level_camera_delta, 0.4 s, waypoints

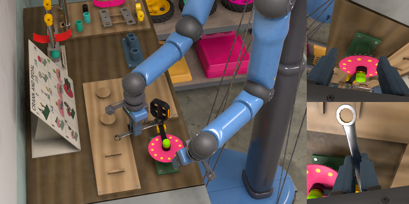R -75 1355 1213, 0 100 0, -49 0 87, 14. L 95 1344 1068, -19 87 44, -92 0 -39, 70. Base. Camera 2295, -1 71 71, 100 1 0

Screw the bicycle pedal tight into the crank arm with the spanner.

R490500547500555500486 L500500500 B500500500
